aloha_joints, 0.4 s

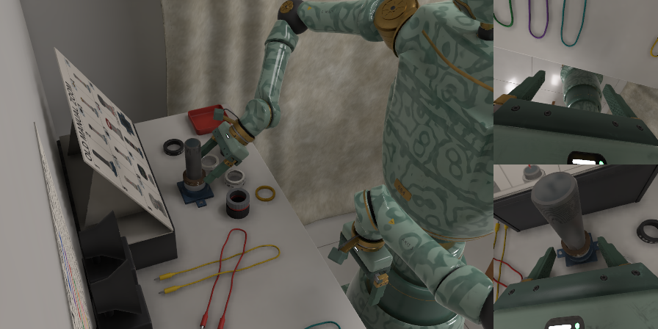R joints 58 65 -92 110 16 -55 -74, 510 -336 879, 76 -3 -64, -4 -100 0, 80. L joints 76 40 -94 125 100 -103 118, 343 136 918, 0 0 -100, 0 -100 0, 110. Torso joints 371. Base. Camera 849 671 1874, -31 -67 -68, -92 40 2
[1.321, 0.696, -1.644, 2.173, 1.743, -1.789, 2.061, 1.00, 1.018, 1.138, -1.606, 1.927, 0.282, -0.961, -1.294, 0.73, 0.371, 0.000, 0.000, 0.000]

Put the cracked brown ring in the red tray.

[1.321, 0.696, -1.644, 2.173, 1.743, -1.789, 2.061, 1.00, 1.032, 1.078, -1.604, 1.819, 0.292, -0.905, -1.331, 0.73, 0.371, 0.000, 0.000, 0.000]
